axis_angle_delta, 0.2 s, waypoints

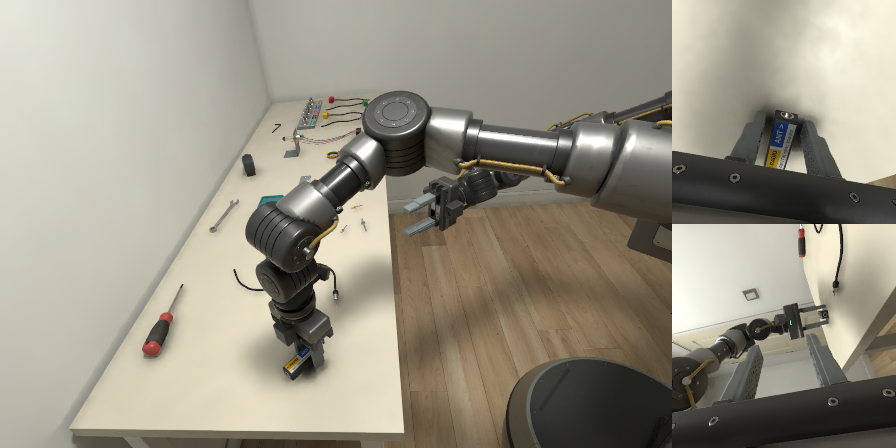R 481 305 125, 15 99 0, 0 0 -100, 50. L 454 629 14, 1 0 -100, -99 -10 -1, 40. Camera 49 812 606, 66 -48 -58, -65 -75 -13

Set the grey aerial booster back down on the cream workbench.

right position: 0.0 0.0 0.0; rotation: -0.11 0.15 -0.98 0.1
left position: 0.0 0.0 0.0; rotation: 0.62 0.18 0.76 0.2
